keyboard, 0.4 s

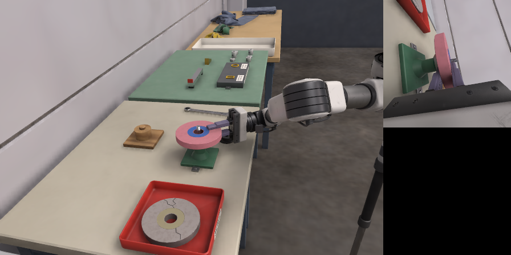R 28 511 861, -95 0 -31, 0 -100 0, 20. Base. Camera 1467, -3 50 87, 100 7 0

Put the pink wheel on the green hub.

> f8 x20
